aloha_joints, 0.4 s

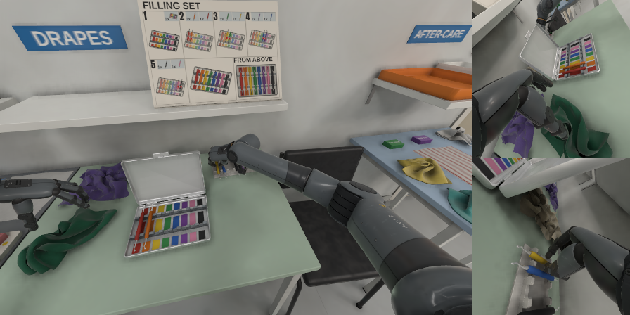R joints 59 33 -56 74 71 -36 -41, 740 -11 818, 49 5 -87, 20 96 17, 0, tips 17 35 123, 25 59 124, 6 44 74, -13 40 66. L joints -3 74 18 106 104 -81 -42, 478 429 911, -1 -1 -100, -58 82 0, 94, tips 17 9 123, 29 -102 125, 6 -102 125, -18 -102 121. Torso joints 556. Base. Head -8 38. Camera 136 -12 1323, 78 -11 -62, -14 -99 0
[-0.054, 1.292, 0.317, 1.858, 1.814, -1.417, -0.725, 0.98, 0.017, 0.009, 0.123, 0.029, -0.102, 0.125, 0.006, -0.102, 0.125, -0.018, -0.102, 0.121, 1.021, 0.574, -0.976, 1.297, 1.230, -0.632, -0.722, 0.00, 0.017, 0.035, 0.123, 0.025, 0.059, 0.124, 0.006, 0.044, 0.074, -0.013, 0.040, 0.066, 0.556, 0.000, 0.000, 0.000, -0.140, 0.665]

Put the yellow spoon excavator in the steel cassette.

[-0.053, 1.293, 0.315, 1.857, 1.814, -1.417, -0.725, 0.98, 0.017, 0.009, 0.124, 0.029, -0.102, 0.125, 0.006, -0.103, 0.125, -0.018, -0.102, 0.121, 1.013, 0.563, -0.981, 1.282, 1.230, -0.618, -0.734, 0.02, 0.017, 0.033, 0.124, 0.025, 0.060, 0.125, 0.006, 0.044, 0.075, -0.013, 0.040, 0.067, 0.556, 0.000, 0.000, 0.000, -0.139, 0.663]
